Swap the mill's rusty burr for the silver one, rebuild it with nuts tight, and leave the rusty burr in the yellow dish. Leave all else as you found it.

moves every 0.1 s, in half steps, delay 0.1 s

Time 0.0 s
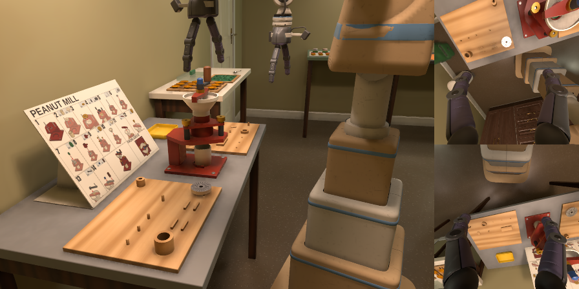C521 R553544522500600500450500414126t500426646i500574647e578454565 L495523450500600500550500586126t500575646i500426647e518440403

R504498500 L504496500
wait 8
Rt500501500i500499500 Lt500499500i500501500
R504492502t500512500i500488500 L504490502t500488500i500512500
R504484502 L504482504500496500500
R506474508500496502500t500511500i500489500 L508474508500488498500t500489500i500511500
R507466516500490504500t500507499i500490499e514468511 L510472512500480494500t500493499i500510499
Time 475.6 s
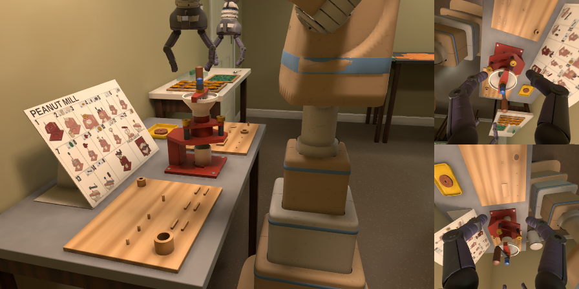C521 R511538556493598483591500459070t500457645i500543645e554458606 L484529463500599516400500499069t500543646i500457647e496452401

L489506404502508500500
L489508406502510500500
L490510410500510500500
L493522432498508500500
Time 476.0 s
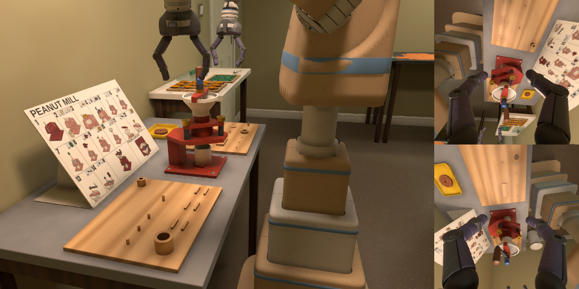C521 R511538556493598483591500459070t500457645i500543645e554458606 L482531446501598518400500505069t500543646i500457647e500457382

L497534453498504500500
L501532477
L502524491
L502512500500500500500
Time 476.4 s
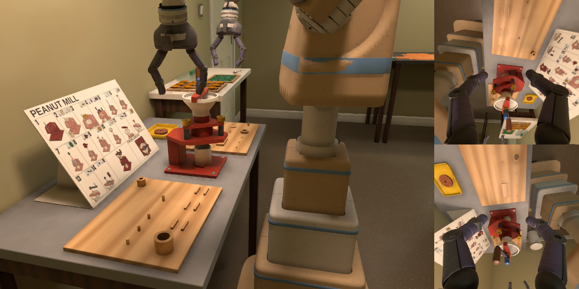C521 R511538556493598484591500459070t500457645i500543645e554458606 L481538439501598517400500507069t500543646i500457647e500462377

hold
hold
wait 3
L503496503
hold
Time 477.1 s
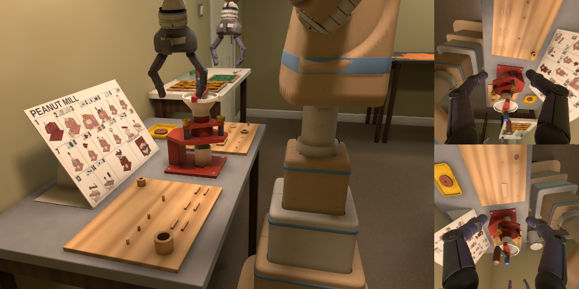C521 R511538556493598484591500459070t500457645i500543645e554458606 L481539439501598518400500507069t500543646i500457647e500462377

hold
hold
hold
hold
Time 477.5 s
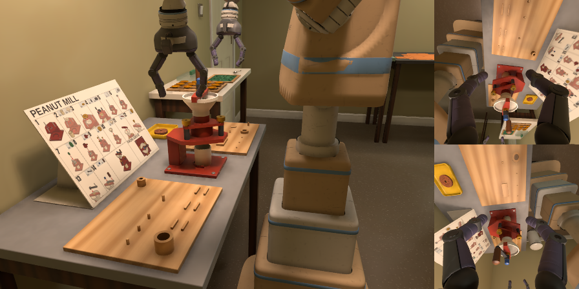C521 R511538556493598484591500459070t500457645i500543645e554458606 L481539440501598518400500507069t500543646i500457647e500462378

hold
hold
hold
hold
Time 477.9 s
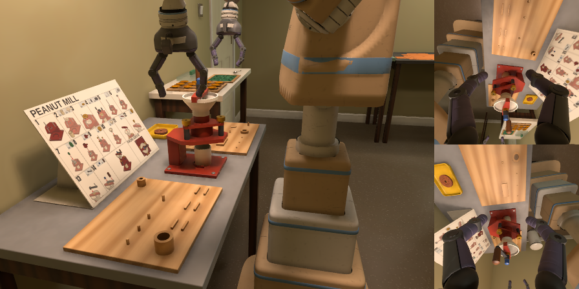C521 R511538556493598484591500459070t500457645i500543645e554458606 L481539440501598518400500507069t500543646i500457647e500462378

hold
hold
hold
hold
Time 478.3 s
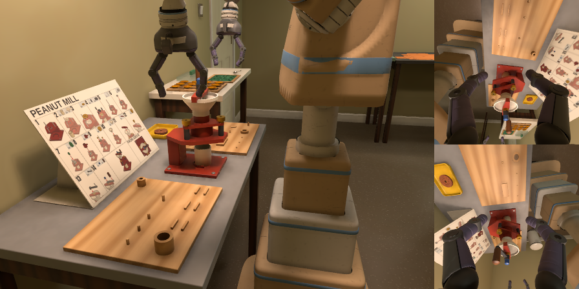C521 R511538556493598484591500459070t500457645i500543645e554458606 L481539440501598518400500507069t500543646i500457647e500462378

done
